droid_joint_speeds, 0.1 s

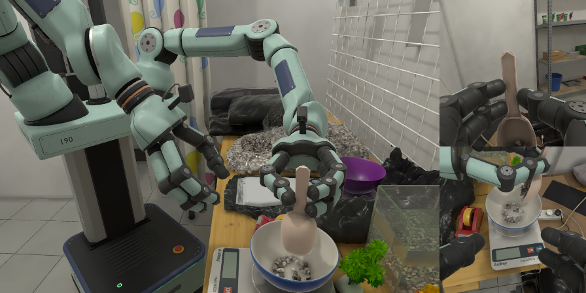R joints -6 39 2 111 35 -3 25, 703 -73 217, 54 34 -77, 53 -85 0, 70, tips 0 -47 177, 15 45 178, -15 45 178. L joints 24 76 38 72 57 36 -67, 845 -22 231, 52 -85 -8, -85 -52 -4, 10, tips 0 16 176, 15 -18 177, -15 -16 178. Torso joints 486. Camera 1035 -335 465, -70 60 -39, 66 75 -5

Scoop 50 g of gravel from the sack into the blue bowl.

[-0.01, 0.00, -0.01, 0.00, 0.00, 0.01, 0.00, 0.54, 0.000, 0.000, 0.000, 0.000, 0.000, 0.000, 0.000, 0.000, 0.000, 0.16, 0.25, 0.29, 0.03, 0.06, 0.08, -0.40, 1.00, 0.000, 0.000, 0.000, 0.000, 0.000, 0.000, 0.000, 0.000, 0.000, -0.001]
